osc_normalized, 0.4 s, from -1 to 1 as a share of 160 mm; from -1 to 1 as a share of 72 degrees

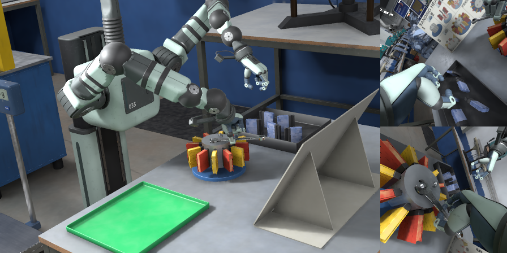R 524 -5 105, 19 12 -97, -34 94 5, 3, tips 15 28 90, 15 48 91, 6 38 52, -9 36 47. L 446 245 180, 0 1 -100, -100 3 0, 15, tips 14 -20 91, 14 -59 92, 5 -36 62, -8 -34 55. Base. Camera 1416 -1276 784, -60 71 -37, 79 61 -9

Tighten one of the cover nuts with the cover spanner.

[0.002, -0.016, 0.000, -0.001, 0.001, -0.021, 1.00, 0.000, 0.000, 0.000, 0.000, 0.000, 0.000, 0.000, 0.000, 0.000, 0.000, 0.000, 0.000, 0.000, 0.000, 0.000, 0.000, 0.000, 0.000, 0.63, 0.000, 0.000, 0.000, 0.000, 0.000, 0.000, 0.000, 0.000, 0.000, 0.000, 0.000, 0.000, 0.000, 0.000, 0.000]
